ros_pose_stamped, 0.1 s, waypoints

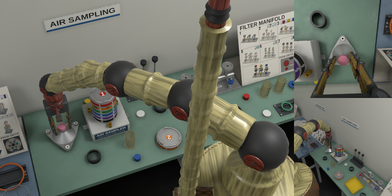R 469 658 79, 0 0 -100, -34 94 0, 49. Base. Camera -508 321 1500, 62 -1 -78, -2 -100 1
pose: {position: {x: 0.4691, y: 0.6580, z: 0.0788}, orientation: {x: -0.171, y: 0.985, z: 0.001, w: 0.001}}
gripper: {position: 0.0487}
base: {forward: 0.0000, left: 0.0000, turn_left: 0.000}

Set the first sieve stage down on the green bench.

pose: {position: {x: 0.4696, y: 0.6572, z: 0.0802}, orientation: {x: -0.170, y: 0.985, z: 0.002, w: 0.003}}
gripper: {position: 0.0496}
base: {forward: 0.0003, left: 0.0002, turn_left: 0.000}
